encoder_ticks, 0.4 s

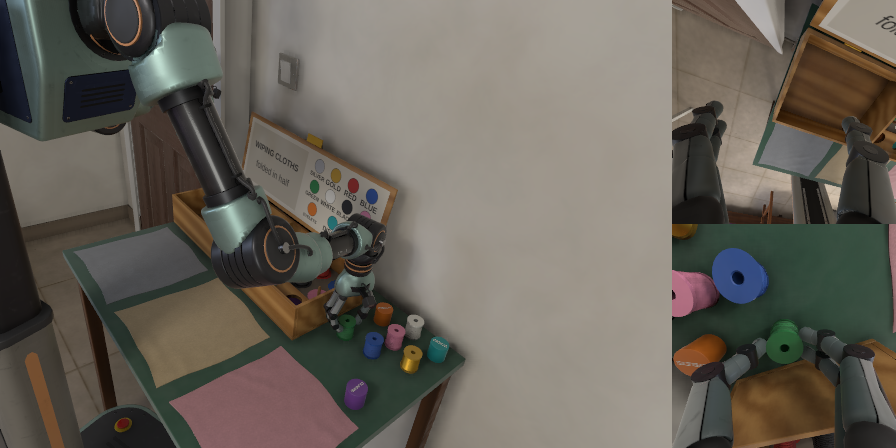R joints -6 31 82 32 -77 -148, 375 -441 44, 0 0 -100, -81 59 0, 34, tips 0 -27 145, 12 24 147, -12 25 147. L joints 30 -7 84 -7 -114 91, 559 188 258, 0 0 -100, 0 -100 0, 126, tips 0 75 145, 12 -74 147, -12 -74 147. Torso joints 880. Base. Camera -342 -724 736, 78 38 -50, 50 -86 13
1983,2401,2981,2409,1169,363,34,0,-27,145,12,24,147,-12,25,147,2394,1965,3002,1969,747,3082,126,0,75,145,12,-74,147,-12,-74,147,880,0,0,2048

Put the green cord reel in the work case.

1983,2401,2980,2409,1169,363,17,0,-15,142,12,18,145,-12,17,145,2394,1965,3002,1969,747,3082,126,0,75,145,12,-74,147,-12,-74,147,880,0,0,2048
